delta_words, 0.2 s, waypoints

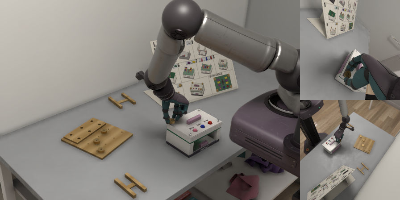R 108 778 1248, 0 100 0, 71 0 70, 27, tips 15 26 124, 24 68 126, 7 68 125, -10 41 62, -21 39 57. Base. Camera 891, 2 49 87, 100 -3 0

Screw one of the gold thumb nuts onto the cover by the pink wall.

R down 2 near 2 ccw 45 close 6t500501500i500494500m500495500r500499504l500500502 B500500500
